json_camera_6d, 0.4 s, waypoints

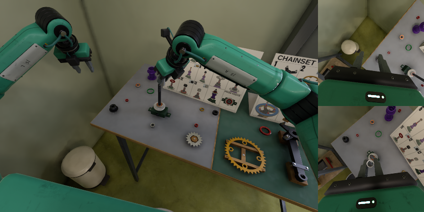R 15 -104 557, -29 34 89, 78 -46 43, 19. L -318 -158 608, -5 39 92, 99 -10 9, 44. Base. Camera 559, 0 -68 -73
{"right": {"position": [0.015, -0.104, 0.557], "rotation": [-0.557, -0.821, 0.126, 0.777, -0.461, 0.428], "gripper": 0.019}, "left": {"position": [-0.318, -0.158, 0.608], "rotation": [-0.128, -0.915, 0.383, 0.991, -0.100, 0.092], "gripper": 0.044}, "base": [0.000, 0.000, 0.000]}

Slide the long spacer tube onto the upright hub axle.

{"right": {"position": [0.003, -0.111, 0.575], "rotation": [-0.557, -0.821, 0.127, 0.777, -0.461, 0.428], "gripper": 0.000}, "left": {"position": [-0.319, -0.158, 0.609], "rotation": [-0.128, -0.915, 0.383, 0.991, -0.100, 0.092], "gripper": 0.044}, "base": [0.000, 0.000, 0.000]}
